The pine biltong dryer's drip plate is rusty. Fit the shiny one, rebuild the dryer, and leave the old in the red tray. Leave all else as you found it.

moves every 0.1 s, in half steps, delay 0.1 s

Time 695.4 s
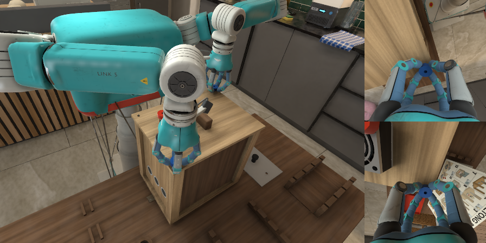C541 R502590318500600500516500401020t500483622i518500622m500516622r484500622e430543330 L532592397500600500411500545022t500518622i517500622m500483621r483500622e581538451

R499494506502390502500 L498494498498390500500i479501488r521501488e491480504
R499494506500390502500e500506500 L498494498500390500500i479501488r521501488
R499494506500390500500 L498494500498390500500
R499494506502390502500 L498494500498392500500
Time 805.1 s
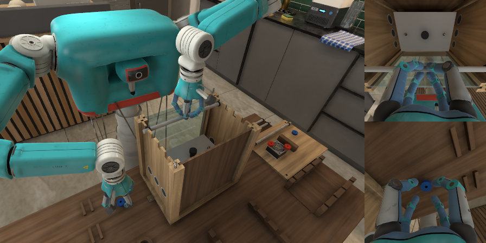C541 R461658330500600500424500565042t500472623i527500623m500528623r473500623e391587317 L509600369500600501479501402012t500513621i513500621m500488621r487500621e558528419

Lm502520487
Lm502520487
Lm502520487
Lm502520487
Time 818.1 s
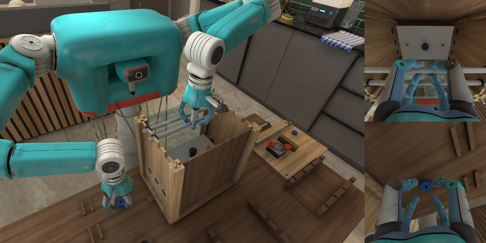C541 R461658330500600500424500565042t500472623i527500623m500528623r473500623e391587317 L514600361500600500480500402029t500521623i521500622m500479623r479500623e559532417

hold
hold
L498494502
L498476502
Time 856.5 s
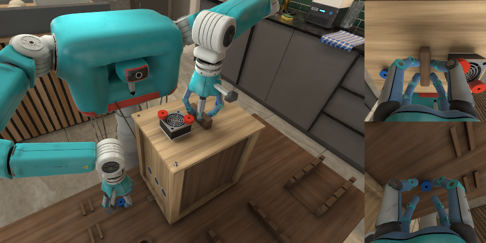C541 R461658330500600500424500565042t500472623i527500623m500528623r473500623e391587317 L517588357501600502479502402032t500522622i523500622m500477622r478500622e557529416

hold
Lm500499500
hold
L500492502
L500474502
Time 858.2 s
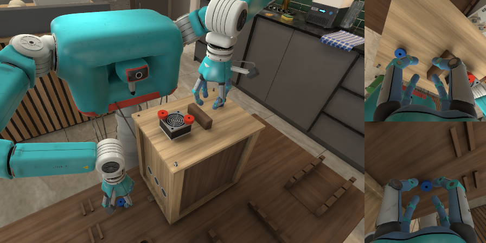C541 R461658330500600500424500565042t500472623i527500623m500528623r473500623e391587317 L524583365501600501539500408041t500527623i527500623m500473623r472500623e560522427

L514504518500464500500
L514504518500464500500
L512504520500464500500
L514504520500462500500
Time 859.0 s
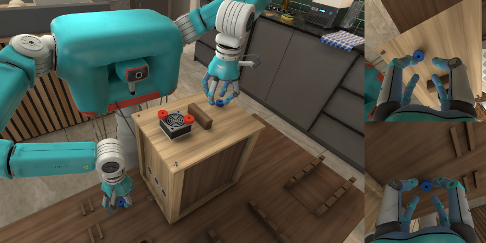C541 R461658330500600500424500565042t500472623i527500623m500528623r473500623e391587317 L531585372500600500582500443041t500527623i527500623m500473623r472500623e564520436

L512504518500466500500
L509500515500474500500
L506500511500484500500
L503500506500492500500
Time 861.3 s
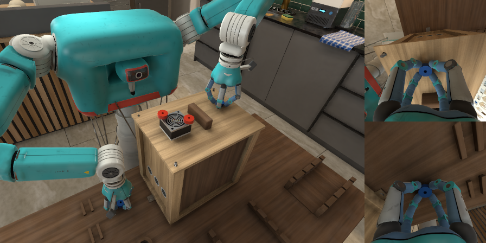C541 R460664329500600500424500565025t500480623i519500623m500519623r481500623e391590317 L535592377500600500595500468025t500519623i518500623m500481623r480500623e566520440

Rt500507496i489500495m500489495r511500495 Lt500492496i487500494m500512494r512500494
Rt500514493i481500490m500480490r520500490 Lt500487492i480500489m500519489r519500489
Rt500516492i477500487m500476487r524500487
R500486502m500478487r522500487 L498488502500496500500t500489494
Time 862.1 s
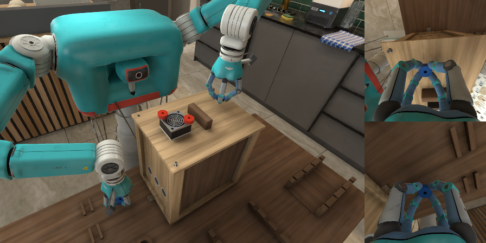C541 R460655329500600500423500564019t500483622i516500622m500516622r484500622e390584316 L534587379500600500597500477020t500516622i516500622m500483621r483500621e566517444

R510398480500494500500 L494490534500464500500
R510396480500494502500e505438495 L494492534500464500500
R510396480500494502500 L495492536500462500500
R510394478500492500500 L495492536500462500500e494484530
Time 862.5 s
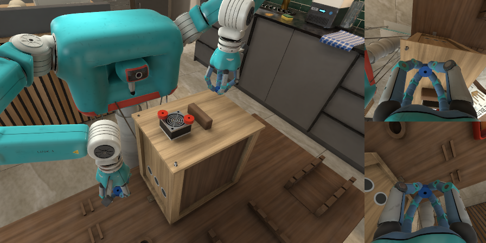C541 R462636325500600500421500561019t500483622i516500622m500516622r484500622e390574315 L533585385500600500600500501020t500516622i516500622m500483621r483500621e566516448

R510394478500492500500 L492494534502464500500
R510396478500494500500 L492494534502466500500
R512396479500494500500 L494494534500466500500
R515396481498494502500 L498494529500470500500
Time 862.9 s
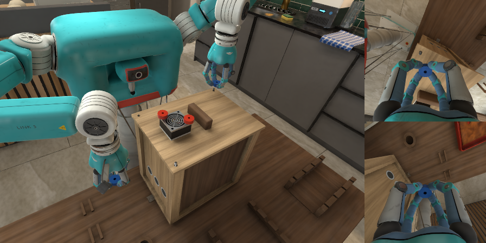C541 R465613320501600500418500557019t500483622i516500622m500516622r484500622e392563315 L532584392500600500596500528020t500516622i516500622m500483621r483500621e565513455

R517394480498492502500 L496494521500478500500
R529402482500492500500e537452511 L498496513500488500500
R551414488500492500500e558456515
R573436498500492500500e583464520 L500498502500498500500
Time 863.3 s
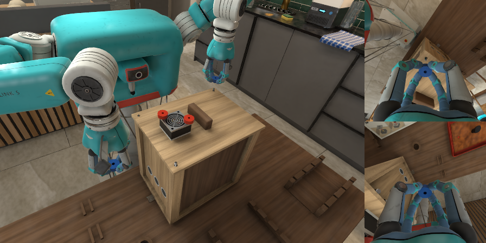C541 R470589315500600500414500551019t500483622i516500622m500516622r484500622e401550318 L532583397500600500589500545020t500516622i516500622m500483621r483500621e565512459

R593460506500490500500
R600478511498492500500
R599490515498492498500 L498496500
R582496515498494498500
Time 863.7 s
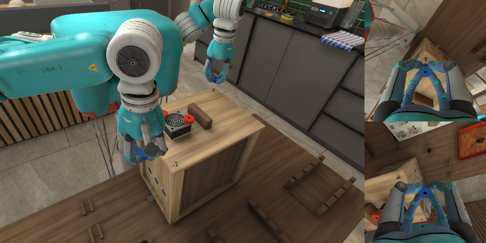C541 R488581316499600501411499546019t500483622i516500622m500516622r484500622e418547323 L532583397500600500589500545020t500516622i516500622m500483621r483500621e565512459

R559498511498496498500
R534498508
R513498504
hold
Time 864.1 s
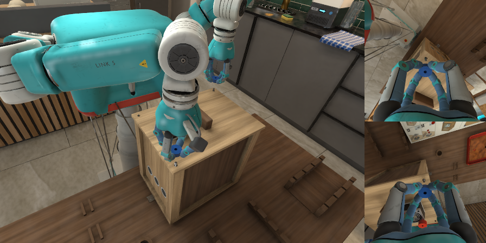C541 R502581319500600500410500543019t500483622i516500622m500516622r484500622e432547329 L532583397500600500589500545020t500516622i516500622m500483621r483500621e565512459

hold
hold
hold
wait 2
R500508500 L501510504
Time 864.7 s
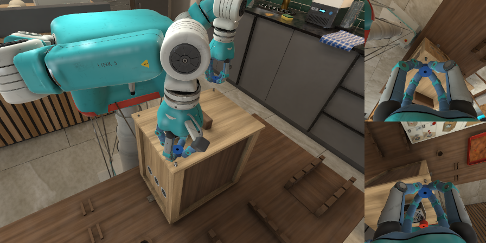C541 R502582319500600500410500543019t500483622i516500622m500516622r484500622e432547329 L532583397500600500589500545020t500516622i516500622m500483621r483500621e565512459

R500522500 L501522506
R498526500 L501524506
R498522500 L501520504
R498518500 L500518502
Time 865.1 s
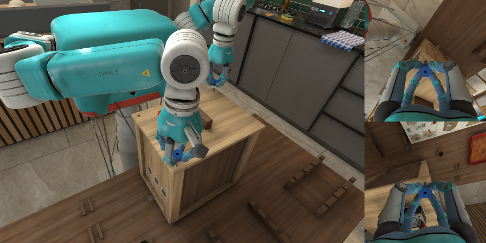C541 R502586318500600500410500543019t500483622i516500622m500516622r484500622e432550328 L532588397500600500589500545020t500516622i516500622m500483621r483500621e566514458

R498514502 L498516502
R498508500 L498508502
hold
Lt500490495i481500489r517500492
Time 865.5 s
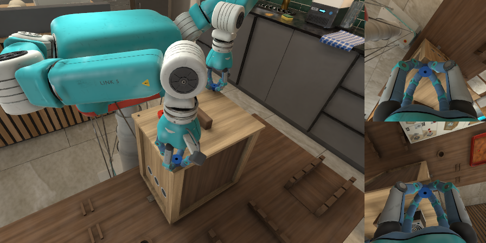C541 R502589318500600500410500543019t500483622i516500622m500516622r484500622e431552327 L532591398500600500589500545020t500516622i516500622m500483621r483500621e566514458

hold
hold
R500500502 L498502500t500492497i485500492m499514494r514500494
R500504502500508500500 L498504500500508500500t500493497m499513494r513500494
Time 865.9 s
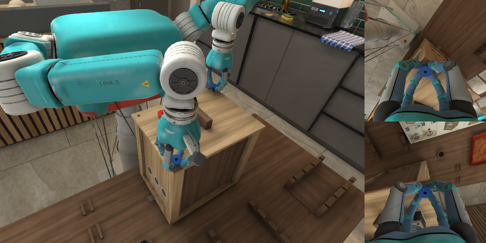C541 R502589318500600500410500543019t500483622i516500622m500516622r484500622e431552327 L532591398500600500589500545020t500517622i516500622m500483621r483500622e566514457

R500504502500548500500e498498500 L500502502500548500500m499513494
R500500500500592500500 L500500500500590500500t500490495i483500490m499515492r516500492
R500498500500612500500e498492502 L500500500500612500500t500489494i481500489m499517491r518500491e516518497
R500498500500616498500 L498500500500616500500t500487493i479500487m499519489r520500489
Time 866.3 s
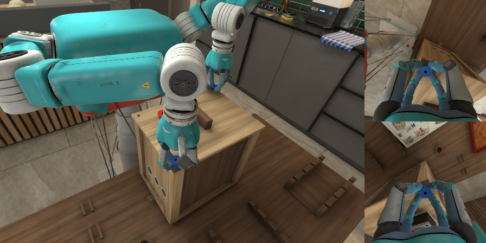C541 R502590318500600500438500579019t500483622i516500622m500516622r484500622e431551328 L532592398500600500600500502020t500517622i516500622m500484622r483500622e569517457

R500498500498616498500 L498500500500616500500m499519489
R500498500498616500500e501490504 L498500500498616500500m499519489
R500498500498618500500 L498500500498616500500m499519489
R500498500500618498500 L498500500500614498500e511516494
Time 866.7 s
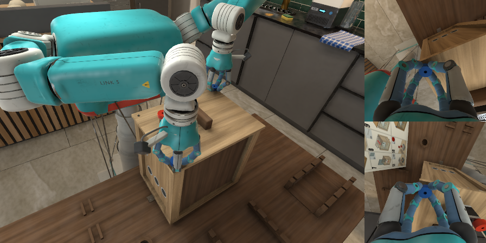C541 R502590318500600500510500600019t500483622i516500622m500516622r484500622e431549328 L532592398500600500573500432020t500517622i516500622m500484621r483500622e572521456

R498498500500616498500 L498500500500614498500
R498498500498616500500 L498500500500616500500
R498498500498618500500e500492502 L498498500500618500500e509516496
R498498500500618498500 L498498500500616500500
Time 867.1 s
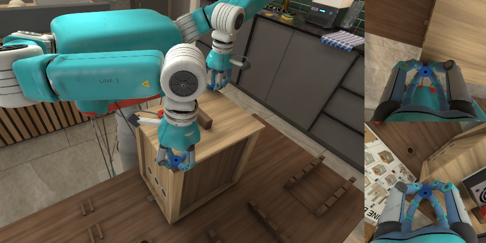C541 R502590318500600500583500556019t500483622i516500622m500516622r484500622e431548328 L532592397500600500497500400020t500517622i516500621m500484621r483500622e574525455

R498498500500616498500 L498500500500614498500
R498498500500616500500e499488504 L498498502500616500500t500489495i481501489m499517491r517501491e509516496
R498498502498616500500 L498498502500616500500t500488493i479501487m499519489r519501489
R498498502498616498500 L498500502500614498500i479501487m499519489r519501489
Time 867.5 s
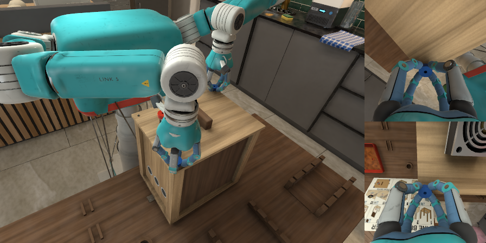C541 R502590318500600500592500462019t500483622i517500622m500516622r484500622e431546329 L532592397500600500415500447020t500517622i516500622m500484621r483500622e577529454

R498498502500616498500 L498498502500614498500i479501487m499519489r519501489e507516497
R498498502500616498500i479499488m501478487r522499487e501486504 L500498502500614500500t500488494i479501487m499519489r519501489
R498498502500618500500 L500498502500616500500
R498498502500618500500 L500498502500616498500t500493497i485501492m499512494r513501494
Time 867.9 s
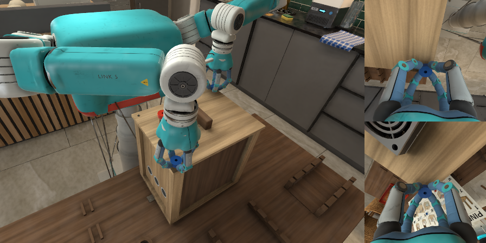C541 R502590318500600500530500405019t500483622i516500622m500516622r484500622e430543330 L532592397499600500405500530020t500517622i516500621m500484621r483500621e579533453

R498498502498616500500 L500498502500614498500t500491496i483501491m499514493r515501493e505514495
R498498502498616500500 L500498502500614498500t500489495i481501489m499517491r517501491
R498498502498616498500e499486504 L500498502500614498500t500487493i479501487m499519489r520501489
R500498502498618498500 L502498502502616500500i479501486m499519489r519501489
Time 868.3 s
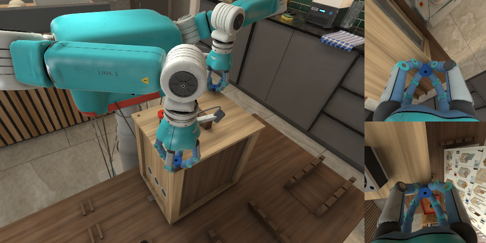C541 R502590318500600500455500411019t500483622i517500622m500516622r484500622e430542330 L532592397500600500451500587020t500517622i516500622m500484621r483500622e580535452

R500498502498616498500 L502498502500616500500i479501487m499519489r519501489e506514497
R500498500500608500500 L502498502500606498500t500488494i479501487m499519489r519501489
R500494500500568500500 L502494502500566498500i479501487m499519489r519501490
R500492500500524500500 L502490502500524500500i479501487m499519489r519501490
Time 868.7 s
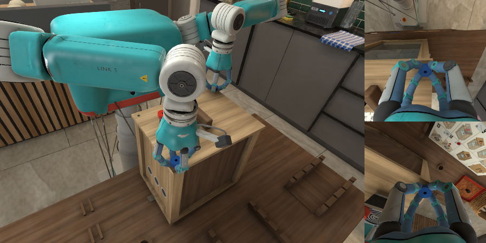C541 R502590318500600500403500475019t500483622i516500622m500516622r484500622e430540331 L532592397500600500533500595020t500516622i516500621m500484621r483500621e581539451

Li479501487m499519489r519501490
Li479501487m499519489r519501489
Li479501487m499520489r519501489
R500492500 Li479501487m499520489r519501489
Rt500511495i484499492m501483491r517499491 Lt500491495i483501491m499515492r515501492
Rt500504499i494500498m500494498r506500498 Lt500497499i494500498m500505498r505500498
Rt500499500i501500500m500501500r499500500 L502492502500496498500t500501500i501500500m500499500r499500500
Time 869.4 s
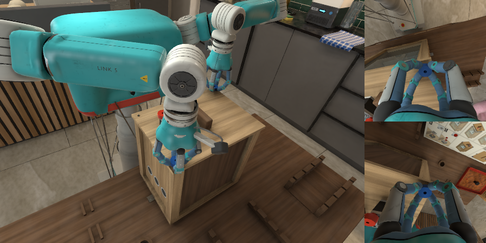C541 R502590318500600501401500486020t500483622i517500622m500516622r483500622e431539331 L532592397499600500543500590020t500517622i516500622m500483622r483500622e581539451

R500492502498498500500t500498500i502500500m500502500r498500500 Lt500502500i502500500m500498500r498500500
R498494502498488500500t500497499i503500499m500503499r498500499 L500494500500488500500t500503500i502500499m500498499r497500500
R498496502500448500500t500496499i504500499m500503499r497500499e498498500 L500496500498450500500t500503500i502500499m500498499r497500500
R498498500502406500500t500497500i503500500 L498496500498408500500
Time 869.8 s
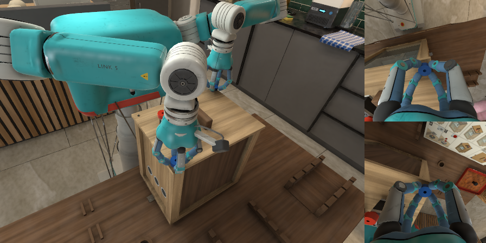C541 R502589318500600500403500477026t500480622i519500622m500519622r481500622e430539332 L532591397500600500535500594026t500519622i520500622m500480622r480500622e581539451

R500498502502388500500i503500501m500504501r496500501 L498496502500388500500e493480507
R500498502500384502500t500498501i503500501m500504501 L498498502500386502500t500501500
R498498502500382502500r497500501 L498498500500386502500t500502501i502500501m500498501r498500501
R498498502502382500500e499512494 L498498502500386500500t500503501i503500501m500497501r497500501e493482505
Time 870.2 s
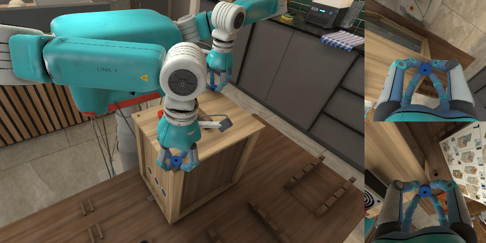C541 R502589318500600500452500412033t500477623i523500623m500523623r477500623e431542330 L532591397500600500455500589029t500521622i521500622m500479621r479500622e580535452

R498498500502382500500t500499500i502500500 L498498502500386500500i503500501
R498496502500382500500m500501500 L498498502498384500500t500502500m500498501
R500498502500382502500e502508498 L500498502498384500500i502500501e491482506
R500498502500382502500 L500498500500386500500t500501500r499500500
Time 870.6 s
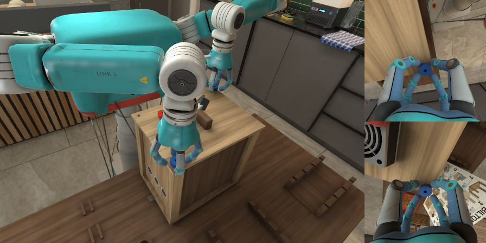C541 R502590318500600500537500407035t500476623i525500623m500524623r476500623e430544329 L532591397500600500403500523035t500524623i523500623m500476623r476500623e578531454

R498496502500382500500 L498496500500386502500
R498498502502382500500 L496498501500386502500e491482506
R500498500502382502500 L498498502500386500500
R500498502500382502500e502504502 L498496502500384500500
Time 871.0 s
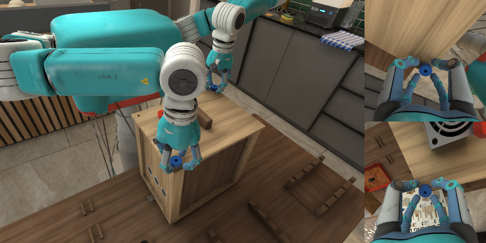C541 R502590318500600500595500470035t500476623i525500623m500524623r476500623e431547328 L532591397500600500419500442036t500525623i524500623m500476623r476500623e576528455

R498498502500384500500 L498498502500386500500
R498496502500382500500 L498498502500386500500e489480504
R498498500500382502500 L498498500500386500500
R500498502500382502500 L498498502500386500500
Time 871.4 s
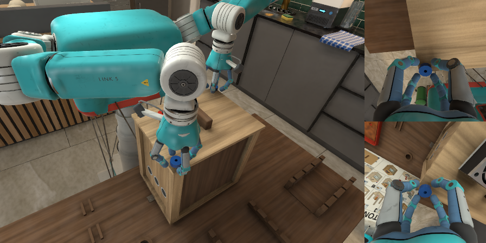C541 R502590318500600500589500546035t500476623i525500623m500524623r476500623e431548328 L532591397500600500481500402036t500525623i524500623m500476623r475500623e574525455

R501498504500382500500e502506500 L498498502500386500500e489482504
R500496502500382500500 L498498502500386500500
R498496500500384502500 L498496500500386500500
R498498502502382502500 L498498500500384500500e484476503
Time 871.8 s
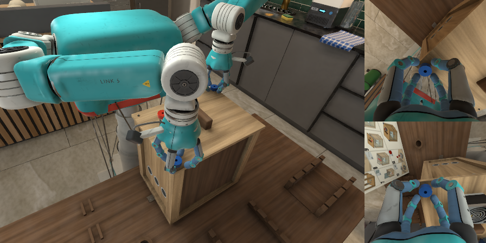C541 R502590318500600500510500599035t500476623i525500623m500524623r476500623e431550328 L532592397500600500570500428036t500525623i524500623m500476623r475500623e571520456

R498498502502382500500 L500498500500384500500
R498496500500382500500e498504498 L498498502500386500500
R498498500500382500500 L498498502500386500500
R500498502500390500500 L498498502500394500500
